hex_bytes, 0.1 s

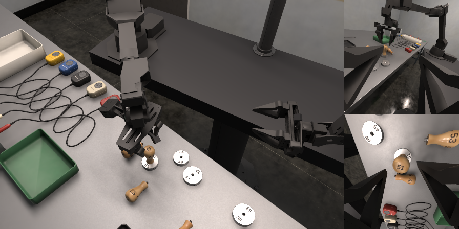R -74 662 444, 7 100 3, -49 6 -87, 56. L 217 580 468, -98 0 21, 21 -1 98, 66. Camera 756, 0 76 65, 100 1 0

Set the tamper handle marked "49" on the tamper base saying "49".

7978117F68928535E726A80080080080080080001B
